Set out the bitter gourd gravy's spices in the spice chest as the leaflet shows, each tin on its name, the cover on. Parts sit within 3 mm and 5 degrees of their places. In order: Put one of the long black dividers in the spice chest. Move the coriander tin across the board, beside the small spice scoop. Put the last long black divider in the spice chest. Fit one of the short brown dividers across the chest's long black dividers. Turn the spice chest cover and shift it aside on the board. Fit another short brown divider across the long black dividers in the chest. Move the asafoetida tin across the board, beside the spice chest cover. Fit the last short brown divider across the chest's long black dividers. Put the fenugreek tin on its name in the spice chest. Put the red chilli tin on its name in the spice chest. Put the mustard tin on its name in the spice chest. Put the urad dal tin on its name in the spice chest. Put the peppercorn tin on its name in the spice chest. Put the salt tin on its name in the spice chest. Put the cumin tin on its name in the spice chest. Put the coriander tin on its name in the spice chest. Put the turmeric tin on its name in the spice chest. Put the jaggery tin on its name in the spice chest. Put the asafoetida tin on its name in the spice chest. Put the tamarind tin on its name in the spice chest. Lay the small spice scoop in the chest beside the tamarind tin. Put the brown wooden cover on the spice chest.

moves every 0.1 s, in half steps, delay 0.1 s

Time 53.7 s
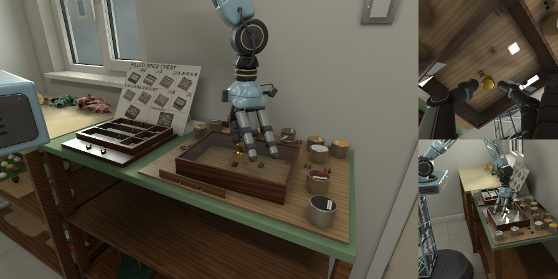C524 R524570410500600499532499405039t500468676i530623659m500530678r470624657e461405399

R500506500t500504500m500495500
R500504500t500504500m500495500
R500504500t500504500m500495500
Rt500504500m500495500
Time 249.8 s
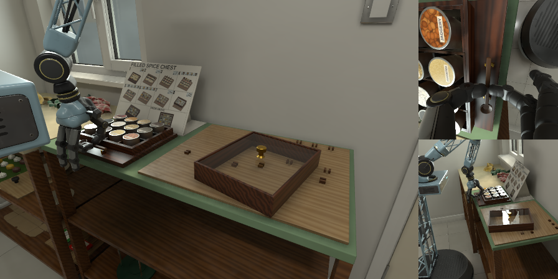C524 R401585434511597520454523414002t500485657i530595676m500510660r470595676e450417415

R501502498m500501500r500501500
Rt500499500
Rt500498500m500502500
Rt500497500i500502499m500504500r500502499
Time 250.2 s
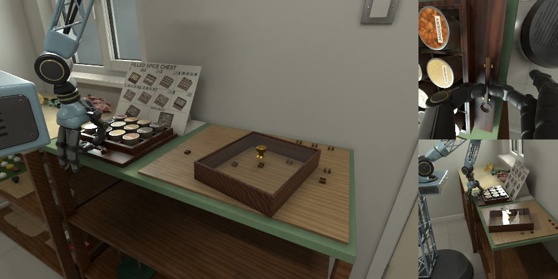C524 R401586434511597520454523414003t500484657i530595676m500511660r470596676e451418415

Rt500496500i500507497m500505500r500507497
Rt500498500i500518490m500505500r500517490
R500498500i500520488r500516490
R500490500i500519488r500516489
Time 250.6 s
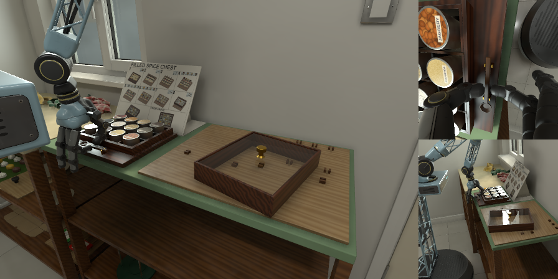C524 R401586434511597520454523414012t500481657i530606670m500516660r470607670e451418415

R500480500i500513491r500513490
R500460500i500508494r500510492
R499446497r500507495
R491450482i500502498
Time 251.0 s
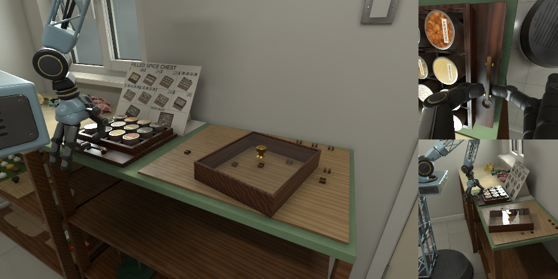C524 R401579434511597520454523414013t500481657i530623659m500517660r470622659e448409410

R482466466
R483482469
R488494479i500503497
R494500488i500503497
